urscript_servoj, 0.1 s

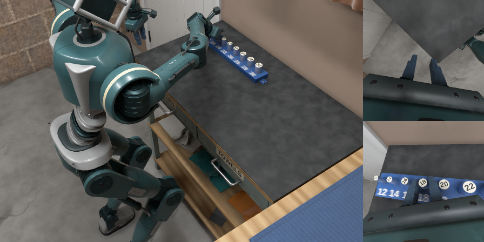R joints 83 -18 -101 40 -126 49 -121, 647 171 847, 67 21 -71, 29 -96 0, 23. L joints 94 84 -97 129 84 -83 -14, 350 336 865, 10 0 -100, -86 -51 -8, 30. Torso joints 312. Base. Camera -280 -1085 1884, 35 62 -71, 84 -54 -6
servoj([1.4503, -0.3158, -1.7608, 0.7006, -2.1912, 0.8602, -2.1101]) # right
rq_move(202) # right
servoj([1.6407, 1.4575, -1.7002, 2.2485, 1.4708, -1.4497, -0.2378]) # left
rq_move(185) # left
set_torso([0.312])
set_base([0.000, 0.000, 0.0000])

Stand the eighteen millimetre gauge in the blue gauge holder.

servoj([1.4857, -0.2703, -1.7592, 0.8104, -2.2012, 0.9043, -2.0570]) # right
set_base([0.000, 0.000, -0.0001])
